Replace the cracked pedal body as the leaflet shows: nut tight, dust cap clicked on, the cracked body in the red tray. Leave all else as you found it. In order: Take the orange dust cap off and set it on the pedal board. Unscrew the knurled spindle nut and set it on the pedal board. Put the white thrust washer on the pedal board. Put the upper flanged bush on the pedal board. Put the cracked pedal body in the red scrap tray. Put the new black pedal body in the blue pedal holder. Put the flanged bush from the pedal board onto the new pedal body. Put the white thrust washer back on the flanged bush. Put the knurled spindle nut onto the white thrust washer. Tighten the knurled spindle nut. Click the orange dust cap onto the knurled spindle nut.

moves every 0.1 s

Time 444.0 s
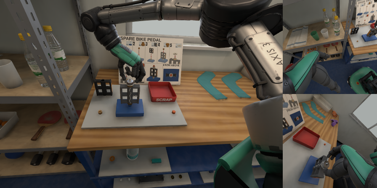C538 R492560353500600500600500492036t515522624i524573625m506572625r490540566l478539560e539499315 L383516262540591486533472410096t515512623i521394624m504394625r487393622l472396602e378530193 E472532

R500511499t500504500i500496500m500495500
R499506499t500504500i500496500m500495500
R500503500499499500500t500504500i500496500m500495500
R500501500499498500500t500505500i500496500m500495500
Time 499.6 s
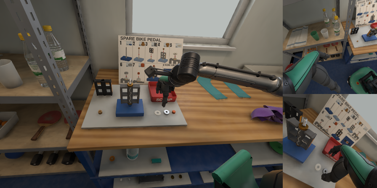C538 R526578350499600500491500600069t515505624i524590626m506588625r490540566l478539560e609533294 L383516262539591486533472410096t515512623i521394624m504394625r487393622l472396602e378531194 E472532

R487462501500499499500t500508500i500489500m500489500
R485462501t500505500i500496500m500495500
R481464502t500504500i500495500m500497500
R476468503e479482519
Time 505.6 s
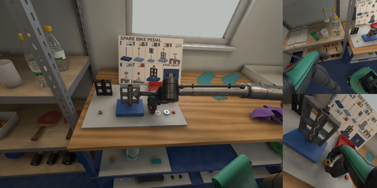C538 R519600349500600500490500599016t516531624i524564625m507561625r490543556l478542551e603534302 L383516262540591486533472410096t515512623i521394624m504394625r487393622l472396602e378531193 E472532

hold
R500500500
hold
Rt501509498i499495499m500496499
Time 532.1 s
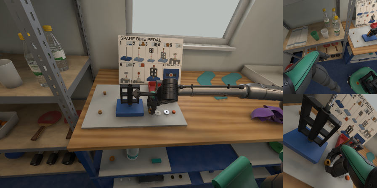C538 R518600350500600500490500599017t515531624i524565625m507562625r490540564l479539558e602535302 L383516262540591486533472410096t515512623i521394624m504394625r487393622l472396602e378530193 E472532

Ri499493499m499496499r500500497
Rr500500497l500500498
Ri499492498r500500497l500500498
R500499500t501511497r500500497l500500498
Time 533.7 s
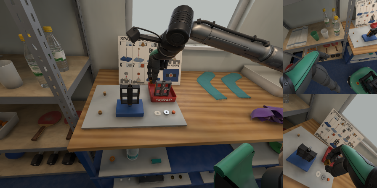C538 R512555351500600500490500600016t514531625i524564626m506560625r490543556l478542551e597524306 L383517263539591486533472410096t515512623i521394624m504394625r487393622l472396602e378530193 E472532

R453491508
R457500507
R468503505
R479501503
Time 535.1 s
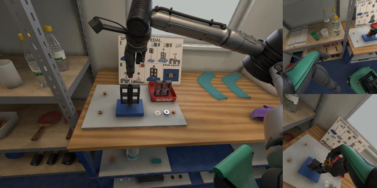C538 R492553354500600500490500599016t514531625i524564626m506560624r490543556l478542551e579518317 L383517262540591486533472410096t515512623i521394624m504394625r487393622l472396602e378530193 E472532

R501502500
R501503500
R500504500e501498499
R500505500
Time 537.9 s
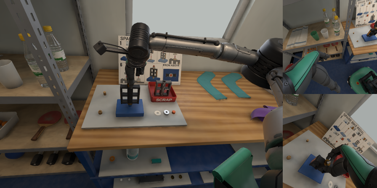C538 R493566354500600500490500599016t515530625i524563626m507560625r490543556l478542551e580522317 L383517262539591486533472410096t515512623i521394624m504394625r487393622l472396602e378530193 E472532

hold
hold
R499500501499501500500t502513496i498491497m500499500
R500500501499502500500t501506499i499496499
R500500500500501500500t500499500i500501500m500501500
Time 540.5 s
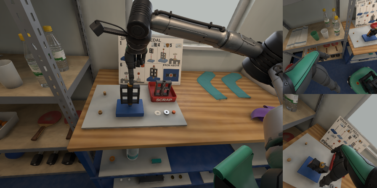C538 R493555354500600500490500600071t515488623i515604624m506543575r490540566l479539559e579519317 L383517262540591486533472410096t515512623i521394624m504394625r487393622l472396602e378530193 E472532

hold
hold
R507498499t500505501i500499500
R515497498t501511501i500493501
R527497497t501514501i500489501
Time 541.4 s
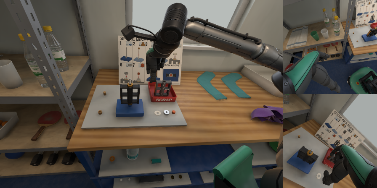C538 R511556352500600500490500600038t516512614i515587623m506544574r490540566l479539559e596525307 L383517262540591486533472410096t515512623i521394624m504394625r487393622l472396602e378530193 E472532

R531531497t500504492i501490484
R523539498t500504497i500497492
R516543498i500497498
R512545498t500504499i500498499m500500499
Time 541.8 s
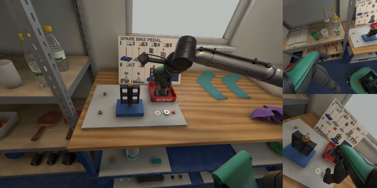C538 R522573351500600500490500599026t516519606i516576608m506544574r490540566l479539559e605531299 L383517262540591486533472410096t515512623i521394624m504394625r487393622l472396602e378530193 E472532

R511545498t500501500m501500500
R511545499t500499501i500499500
R510544499
R508540499t500499500
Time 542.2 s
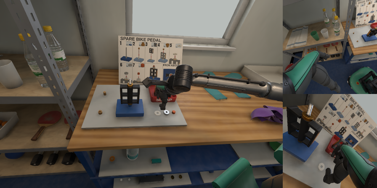C538 R526591351500600500490500599026t516518607i516575608m507544574r490540566l479539559e608534295 L383517262540591486533472410096t515512623i521394624m504394625r487393622l472396602e378530193 E472532

R506535499m499500500
R504526499
R502517499
R500509500500501501500
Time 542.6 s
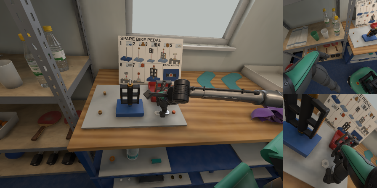C538 R528601350500600500490500599026t516518606i516575608m506544574r490540566l479539559e609536294 L383517262539591486533472410096t515512623i521394624m504394625r487393622l472396602e378530193 E472532

R500504500
hold
R500500500500499500500
R500499500
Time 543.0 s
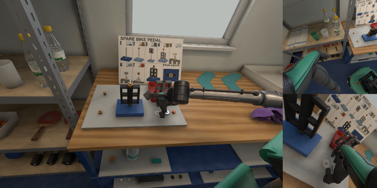C538 R528602350500600500490500599026t516518606i516575608m506544574r490540566l479539559e609536294 L383517262540591486533472410096t515512623i521394624m504394625r487393622l472396602e378530193 E472532

hold
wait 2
R500501500
R500503501
R500505501
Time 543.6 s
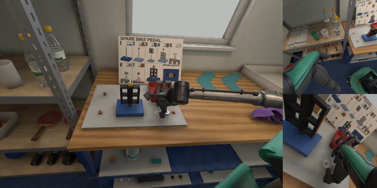C538 R528603350500600500490500599026t516518606i516575608m506544574r490540566l479539559e609536294 L383517262540591486533472410096t515512623i521394624m504394625r487393622l472396602e378530193 E472532

R499505500
R499505500
R500506500
R501506500
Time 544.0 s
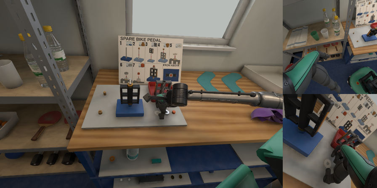C538 R528605351500600500490500599026t516518606i516575608m506544574r490540566l479539559e608536295 L383517262540591486533472410096t515512623i521394624m504394625r487393622l472396602e378530193 E472532

R501506500
R500505500
R500505500
R500505500
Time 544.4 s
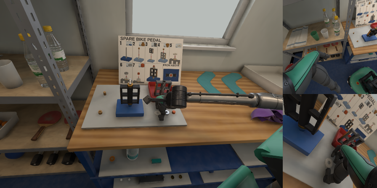C538 R528607351500600500490500599026t516518606i516575607m506544574r490540566l479539559e608537295 L383517262540591486533472410096t515512623i521394624m504394625r487393622l472396602e378530193 E472532

R500506500
R500499500i500501501
Rt501500500
hold
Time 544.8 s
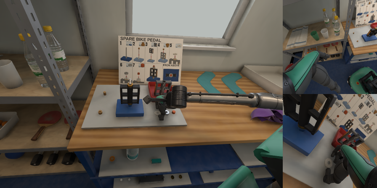C538 R528607351500600500490500599026t516518606i516575607m506544574r490540566l479539559e608537295 L383517262540591486533472410096t515512623i521394624m504394625r487393622l472396602e378530193 E472532

hold
R500500499
hold
Rt500503500i500496500
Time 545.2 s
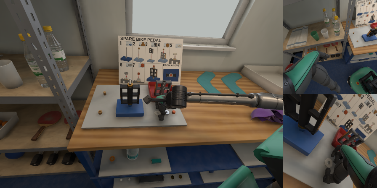C538 R528607351500600500490500599026t517518606i516575608m506544574r490540566l479539559e608537295 L383517262539591486533472410096t515512623i521394624m504394625r487393622l472396602e378530193 E472532

Rt500504500i500495500
Rt500504500i501495500
Ri501495500
Ri500495500
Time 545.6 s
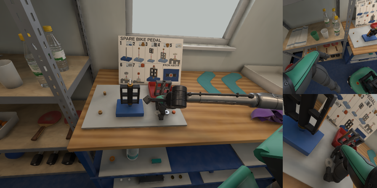C538 R528607351500600500490500599018t517523606i517569608m506544574r490540566l479539559e608537295 L383517262540591486533472410096t515512623i521394624m504394625r487393622l472396602e378530193 E472532

Rt500502500i500495500
Rt500503500i500495500
Rt501504500i501495500
Rt500499500i500499500
Rt500502499i500497499m500500499r500500499l500500499
R500501500t500504499i500496498m500500497r500500497l500500497
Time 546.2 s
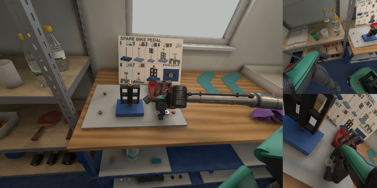C538 R528607351500600500490500599015t517524607i517565608m506543574r490540566l479539559e608537295 L383517262540591486533472410096t515512623i521394624m504394625r487393622l472396602e378530193 E472532

Ri501496498
R500501500t500504498m500500497r500500497l501500497
Ri501495498m500500497r500500497
Rm500500497r500500497l501501498
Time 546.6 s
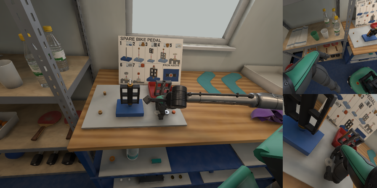C538 R528607351500600500490500599014t517525607i518566608m506544570r490540562l479539555e608537295 L383517262540591486533472410096t515512623i521394624m504394625r487393622l472396602e378530193 E472532

hold
Rm501500497r500501497l500501498
hold
hold
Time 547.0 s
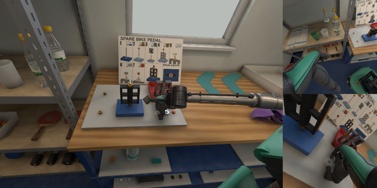C538 R528607351500600500490500599014t517525607i517566608m507544566r490541558l479541553e608537295 L383517262540591486533472410096t515512623i521394624m504394625r487393622l472396602e378530193 E472532

R500497500m500501498r499501499l500501499
R500491500
R499484501
R499478500
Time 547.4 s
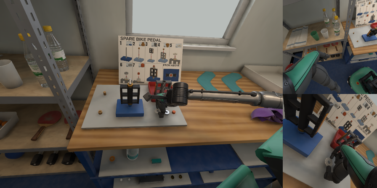C538 R527603351500600500490500599015t517526607i517566608m507545564r490542558l479542552e608536295 L383517262540591486533472410096t515512623i521394624m504394625r487393622l472396602e378530193 E472532

R496468500
R493459500
R490452501
R489450501
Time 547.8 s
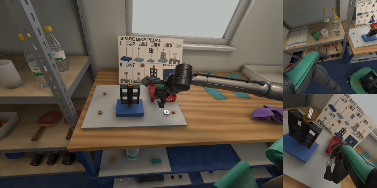C538 R524586351499600500490500599015t517526607i517566608m507545564r490542558l479542552e608535295 L383517262539591486533472410096t515512623i521394624m504394625r487393622l472396602e378530193 E472532

R488449501500500499500
R486450502
R481453502
R474458503e476485525
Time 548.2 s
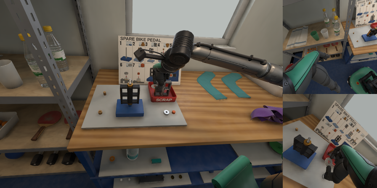C538 R518566351500600500490500600015t517526607i517566608m507545564r490542558l479542552e603531301 L383517262539591486533472410096t515512623i521394624m504394625r487393622l472396602e378530193 E472532

R463470504
R455482505
R453494504
R457500504
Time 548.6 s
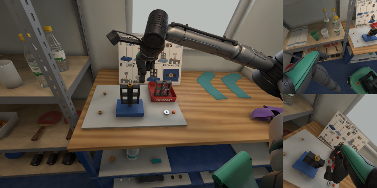C538 R500559353500600500490500600015t517526607i517566608m507545564r490542558l479542552e588526313 L383517262539591486533472410096t515512623i521394624m504394625r487393622l472396602e379530193 E472532

R468503503
R479502502
R490501501
R496500500501501501500
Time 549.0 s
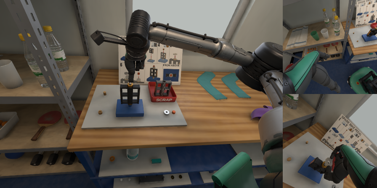C538 R492560354500600500490500600015t517526607i517566608m507545564r490542558l479542552e579525318 L383517262539591486533472410096t515512623i521394624m504394625r487393622l472396602e378530193 E472532

hold
R500500500500499500500
hold
hold
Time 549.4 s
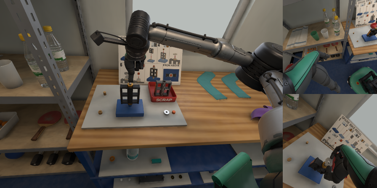C538 R492560354500600500490500599015t517526607i517566608m507545564r490542558l479542552e579525318 L383517262540591486533472410096t515512623i521394624m504394625r487393622l472396602e378530193 E472532

hold
R502500500
R504500500
R505501500
hold
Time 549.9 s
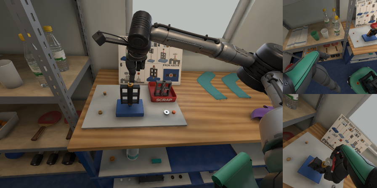C538 R493560354500600500490500599015t517526607i517566608m507545564r490542558l479542552e580526318 L383517262540591486533472410096t515512623i521394624m504394625r487393622l472396602e378530193 E472532

R502503500
R501505500
R500506499
R500505499e502497499
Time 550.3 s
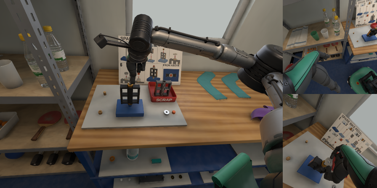C538 R493562354500600500490500599015t517526607i517566608m507545564r490542558l479542552e581526317 L383517262540591486533472410096t515512623i521394624m504394625r487393622l472396602e378530193 E472532

R500505500e502497499
R501505500e500502500
R500506500e501502500
R500506500e501502500
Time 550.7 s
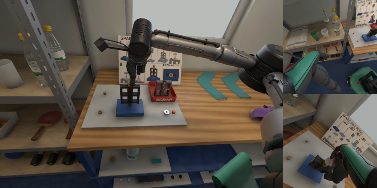C538 R493564354500600500490500599015t517526607i517566608m507545564r490542558l479542552e581526317 L383516262540591486533472410096t515512623i521394624m504394625r487393622l472396602e378530193 E472532

R500505500
R501506500
R500506500
R500506500
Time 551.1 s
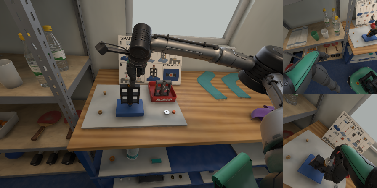C538 R493567354500600500490500599015t517526607i517566608m507545564r490542558l479542552e581527317 L383516262540591486533472410096t515512623i521394624m504394625r487393622l472396602e378530193 E472532

R500505500
R501505500
R500499500
hold
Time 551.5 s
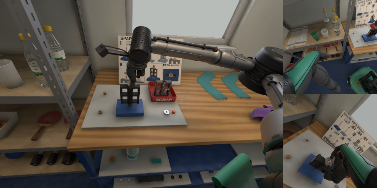C538 R493568354500600500490500599015t517526606i517566608m507545564r490542558l479542552e581527318 L383516262540591487533472410096t515512623i521394624m504394625r487393622l472396602e378530193 E472532

hold
hold
hold
R500500500
Rt500501499i501497499
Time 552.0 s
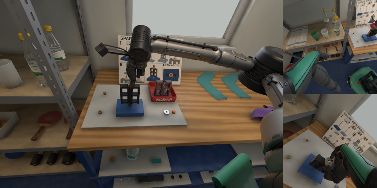C538 R493567354500600500490500599015t517526607i517566608m507545564r490542558l479542552e581527317 L383516262540591486533472410096t515512623i521394624m504394625r487393622l472396602e378530193 E472532

R500500500500501500500t500501500i500499500
Rt500499500i500501500
R500499500500500500500t500498500i500502500
R500496500500499500500t500497500i500503500
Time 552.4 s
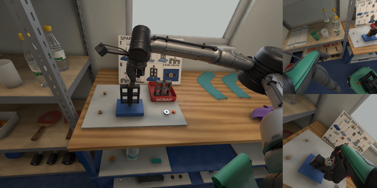C538 R493567354500600500490500600016t517525607i518567608m507545564r490542558l479542552e581527317 L383516262540591486533472410096t515512623i521394624m504394625r487393622l472396602e378530193 E472532

R501489500t499494500i499506500m500499503r500500502l500499502
R501482500i499506499m500499506
R500475500m500499507r501497504l501498503
R499474500m500500506r501498504l500499503
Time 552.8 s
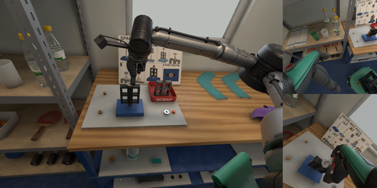C538 R493561354500600500490500599024t516519607i517574608m507543570r490540560l478540554e581525317 L383516262539591486533472410096t515512623i521394624m504394625r487393622l472396602e378530193 E472532

R500477500
R500485500r500500502l500500502
Rr499501503l501499503
Rm499500501
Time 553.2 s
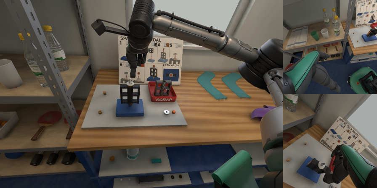C538 R493554354500600500490500599025t516519606i517574607m507544573r490539564l479539558e580523317 L383516262540591486533472410096t515512623i521394624m504394625r487393622l472396602e378530193 E472532

hold
hold
Rt500500501i500501502
Rt501496508i500507510m500500510
Rt502487515i502518516m499510530
